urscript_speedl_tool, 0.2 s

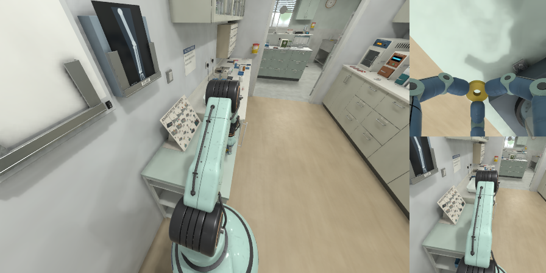R 153 693 647, -1 100 0, -16 0 99, 21, tips 0 -20 132, 16 9 132, -15 9 132. Base. Head -89 41. Camera 774, 0 66 75, 100 0 0

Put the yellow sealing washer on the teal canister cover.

speedl(in_tool([0.002, 0.070, -0.249, 0.00, 0.00, 0.00]), a=5)
rq_move(243)
set_thumb([0.000, 0.014, -0.014])
set_index([-0.016, -0.007, -0.019])
set_middle([0.019, -0.012, -0.019])
set_base([0.000, 0.000, 0.00])
set_head([0.00, 0.00])
